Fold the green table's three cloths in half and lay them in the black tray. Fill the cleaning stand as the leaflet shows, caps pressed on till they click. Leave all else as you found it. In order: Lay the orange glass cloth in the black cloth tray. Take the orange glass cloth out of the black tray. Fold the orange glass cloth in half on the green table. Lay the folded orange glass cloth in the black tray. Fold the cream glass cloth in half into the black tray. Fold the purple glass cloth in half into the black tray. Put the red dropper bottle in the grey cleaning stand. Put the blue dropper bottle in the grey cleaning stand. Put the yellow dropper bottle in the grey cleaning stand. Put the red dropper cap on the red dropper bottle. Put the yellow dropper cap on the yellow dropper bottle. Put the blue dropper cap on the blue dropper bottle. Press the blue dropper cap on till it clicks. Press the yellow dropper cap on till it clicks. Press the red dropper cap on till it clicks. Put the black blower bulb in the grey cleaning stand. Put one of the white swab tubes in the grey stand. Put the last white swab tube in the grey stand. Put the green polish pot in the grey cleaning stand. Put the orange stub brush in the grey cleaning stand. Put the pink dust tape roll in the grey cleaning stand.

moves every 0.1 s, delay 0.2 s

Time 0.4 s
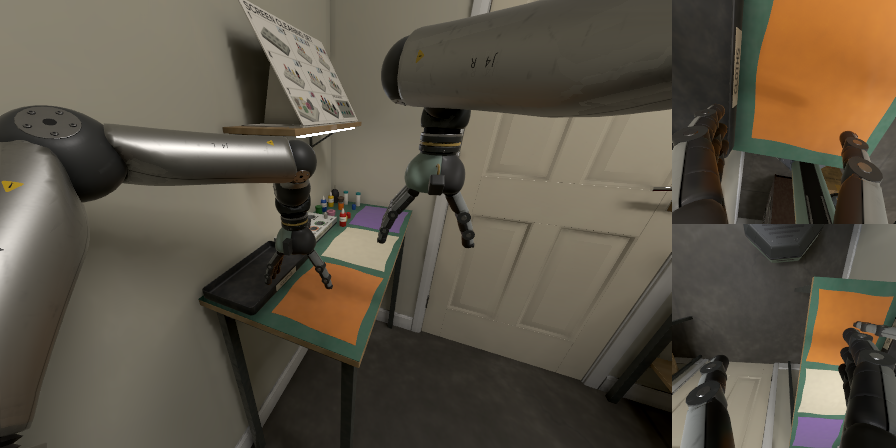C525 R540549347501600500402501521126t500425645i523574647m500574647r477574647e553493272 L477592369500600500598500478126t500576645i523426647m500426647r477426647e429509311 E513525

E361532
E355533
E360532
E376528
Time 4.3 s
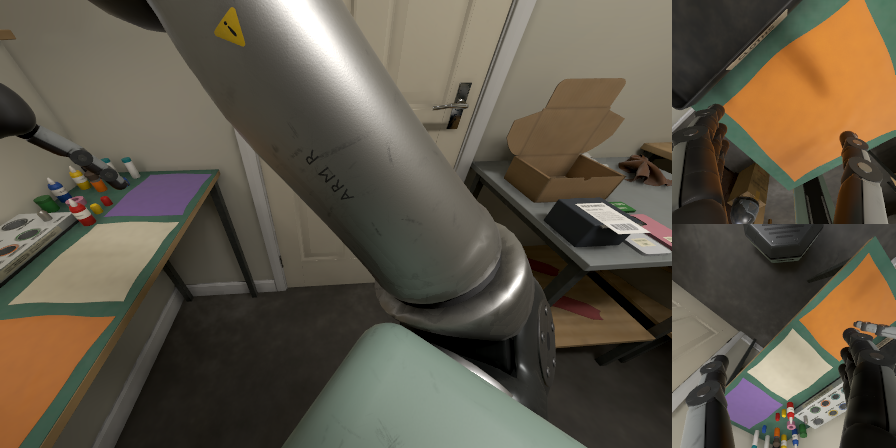C540 R411543312500600501439501421126t500425645i523574647m500574647r477574647e484487291 L364586264500600501561500579126t500576645i523426647m500426647r477426647e395503196 E448540

B530435561
B529436559
B528438558
B527439558
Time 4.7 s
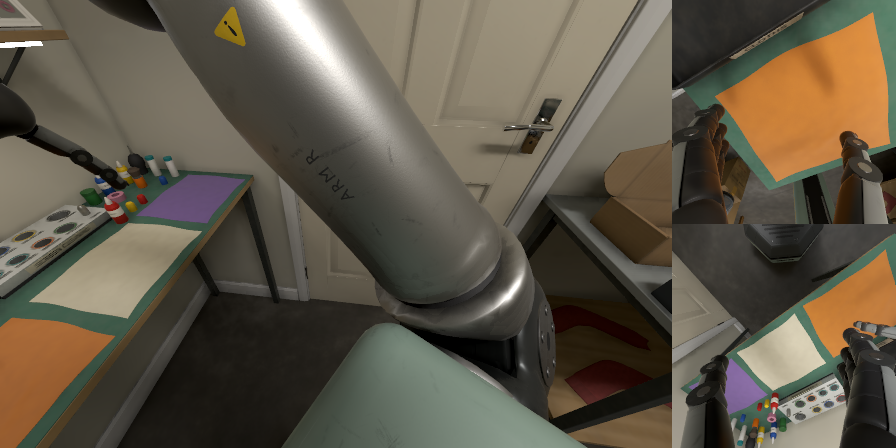C540 R410543312500600501439500421126t500425645i523574647m500574647r477574647e484487291 L364586264500600501561500579126t500576645i523426647m500426647r477426647e395503196 E448540

B526442555
B525443553
B524446551
B522450547
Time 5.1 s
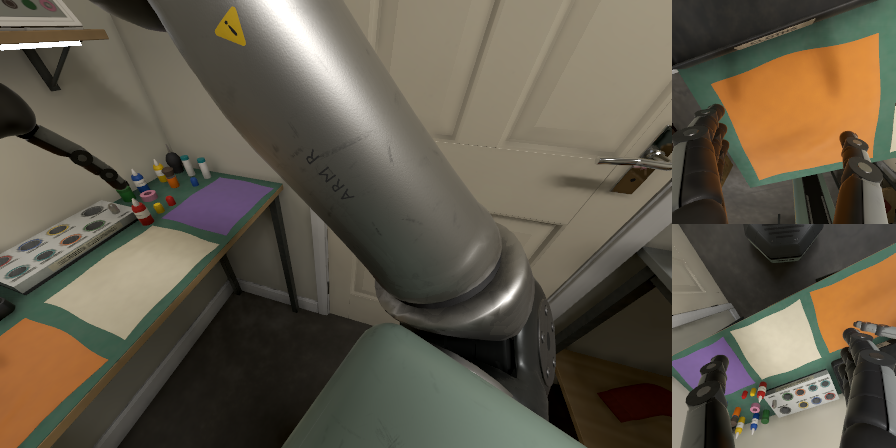C540 R411543312500600501439500421126t500425645i523574647m500574647r477574647e484487291 L364586264500600501561500579126t500576645i523426647m500426647r477426647e395503196 E448540

B521452545
B520454542
B518459538
B516462535
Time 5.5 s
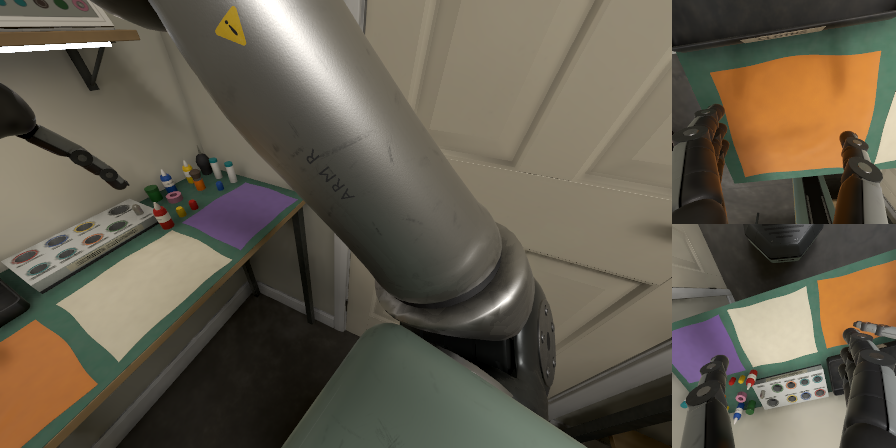C540 R411543312500600500439501421126t500425645i523574647m500574647r477574647e484487291 L364586264500600501561500579126t500576645i523426647m500426647r477426647e395503196 E448540

B514466531
B513470528
B510475524
B508479520
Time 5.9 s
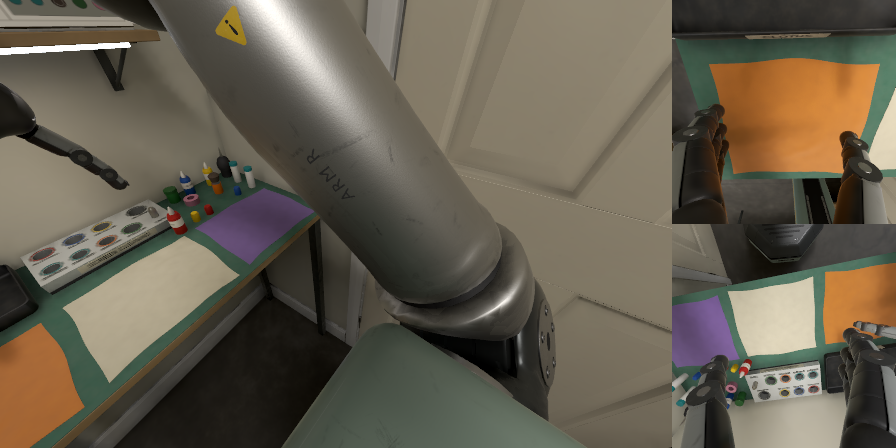C540 R411543312500600500439500421126t500425645i523574647m500574647r477574647e484487291 L364586264500600500561500579126t500576645i523426647m500426647r477426647e395503195 E448540

B507483515
B505488511
B503493507
hold
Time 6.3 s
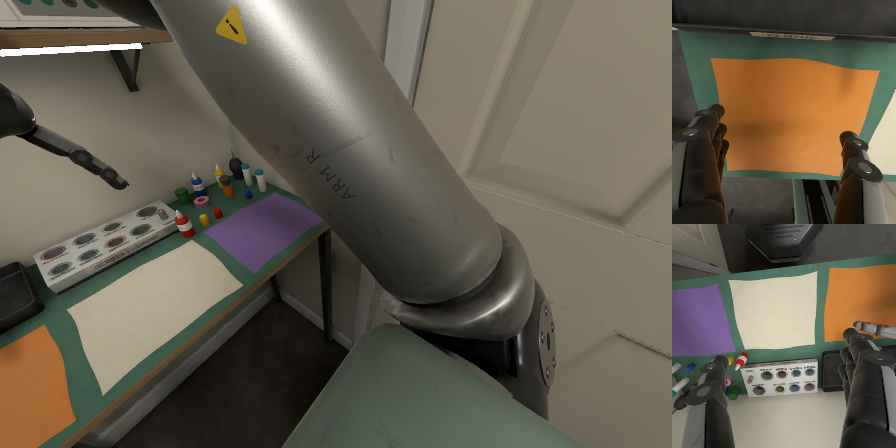C540 R411543312500600501439500421126t500425645i523574647m500574647r477574647e484487291 L364586264500600501561500579126t500576645i523426647m500426647r477426647e395503195 E448540

hold
hold
hold
hold
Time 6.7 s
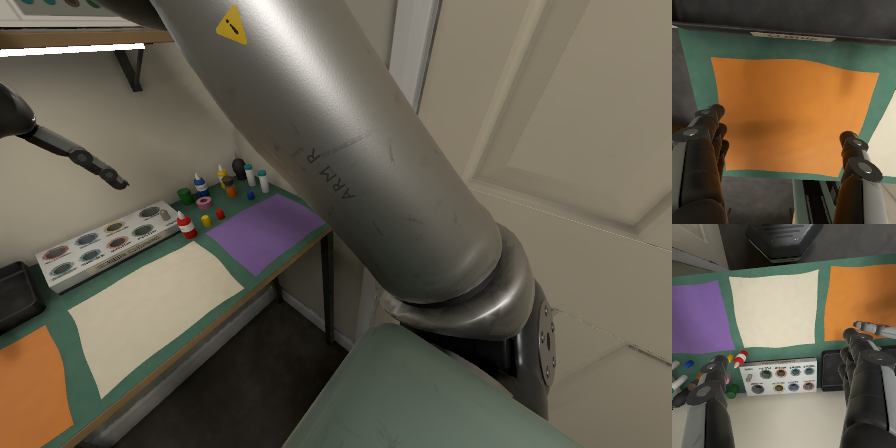C540 R411543312500600501439501421126t500425645i523574647m500574647r477574647e484487291 L364586264500600501561500579126t500576645i523426647m500426647r477426647e396503196 E448540

E501499
E517494
E545485
E580473
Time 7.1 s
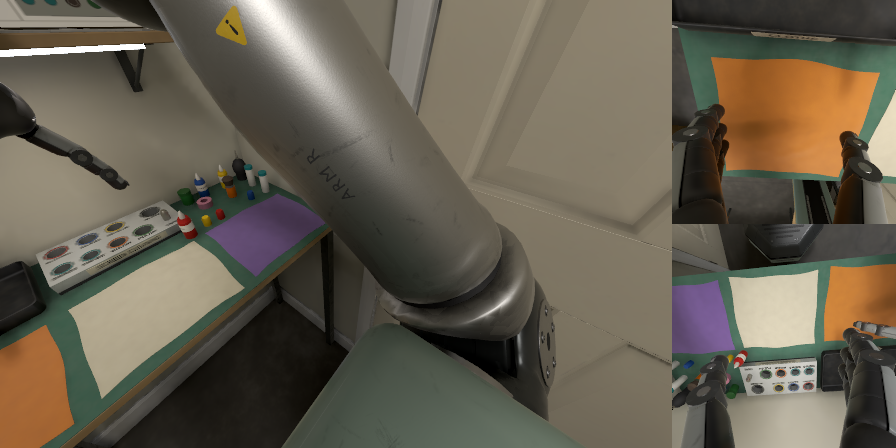C540 R411543312500600501439501421126t500425645i523574647m500574647r477574647e484487291 L364586264500600500561500579126t500576645i523426647m500426647r477426647e396503196 E449540

E609463
E627458
E630457
E618461
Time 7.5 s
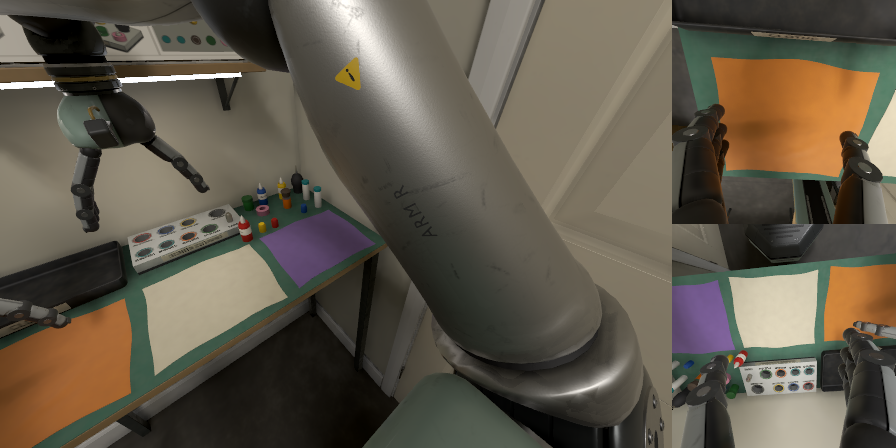C534 R438545334500600500419501441126t500425645i523574647m500574647r477574647e503489293 L380588301500600501581500558126t500576645i523426647m500426647r477426647e391505227 E465535

E590470
E555482
hold
hold
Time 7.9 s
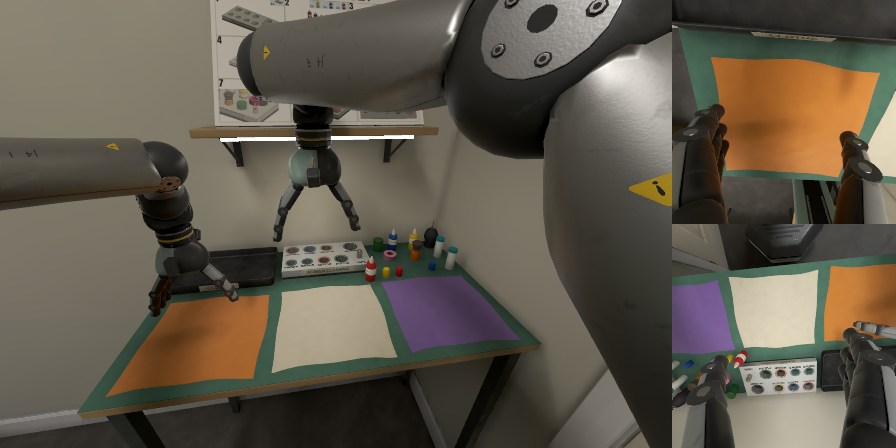C524 R500549352501600500401501489126t500425645i523574647m500574647r477574647e536493284 L433592352500600500599500510126t500576645i523426647m500426647r477426647e406509283 E495525

hold
hold
hold
hold
